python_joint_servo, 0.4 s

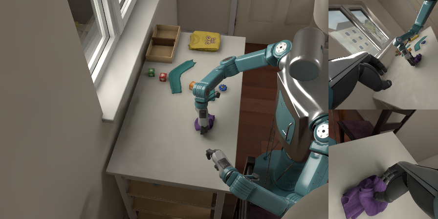R joints 62 29 -53 95 67 -84 -31, 509 -114 20, -3 -23 -97, 15 96 -23, 38, tips 16 18 124, 21 71 125, 4 72 125. L joints 52 44 -10 99 102 -79 -40, 539 222 233, 17 -47 -87, -30 81 -50, 27, tips 15 -26 124, 21 -67 125, 4 -68 125. Torso joints 206. Base. Camera 758 910 1423, -3 -64 -77, -99 12 -6
right.servo_j([1.088, 0.502, -0.924, 1.653, 1.177, -1.473, -0.534])
right.gripper.move(0.038)
right.move_thumb(0.016, 0.018, 0.124)
right.move_index(0.021, 0.071, 0.125)
right.move_middle(0.004, 0.072, 0.125)
left.servo_j([0.916, 0.765, -0.169, 1.719, 1.782, -1.379, -0.695])
left.gripper.move(0.027)
left.move_thumb(0.015, -0.026, 0.124)
left.move_index(0.021, -0.067, 0.125)
left.move_middle(0.004, -0.068, 0.125)
torso.move(0.206)
base.move(0.000, 0.000, 0.000)

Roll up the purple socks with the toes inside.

right.servo_j([1.078, 0.519, -0.921, 1.656, 1.179, -1.469, -0.547])
right.gripper.move(0.028)
right.move_thumb(0.015, 0.023, 0.124)
right.move_index(0.021, 0.067, 0.125)
right.move_middle(0.004, 0.065, 0.125)
left.servo_j([0.918, 0.764, -0.170, 1.718, 1.781, -1.379, -0.694])
left.move_middle(0.004, -0.067, 0.125)
